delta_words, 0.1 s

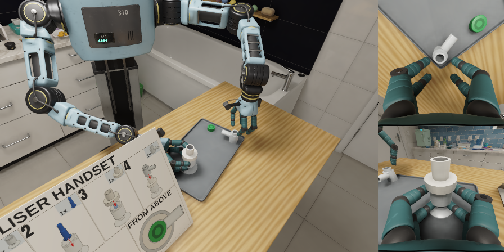R 31 604 501, 94 19 -29, -30 0 -95, 35, tips 18 -25 131, 19 25 130, -19 17 129, -19 -17 129. L 227 573 646, -1 100 0, -28 0 96, 38, tips 19 27 131, 19 -27 131, -19 -27 131, -19 27 131. Base. Camera 641, 4 67 74, 100 -6 0

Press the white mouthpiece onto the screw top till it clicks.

R down 1 near 1 tipaway 0 close 15t499518495i501474490m501489496r501513495 L down 12 near 1 close 3t500500500i500502499m500502499r500498499 B500500500
